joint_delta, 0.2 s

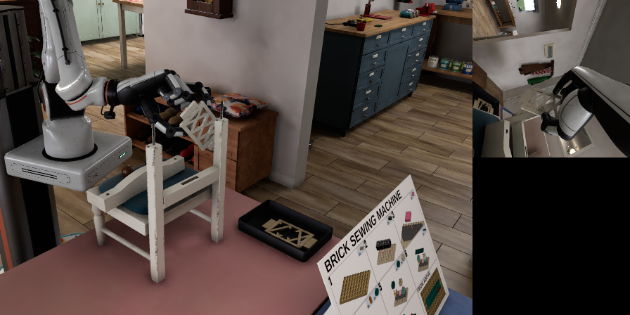R joints 45 -9 139 -50 -79 30, 564 -158 1060, 86 -14 -49, 45 68 59, 37, tips 25 30 164, 20 114 164, 9 64 89, -14 61 79, -31 60 72. Torso joints 410. Base. Camera 955 -1099 1460, -26 86 -44, 95 31 5

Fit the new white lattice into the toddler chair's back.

R548489429334534497485t495525485i509455482m500500500r500500500l501500500 B500500500
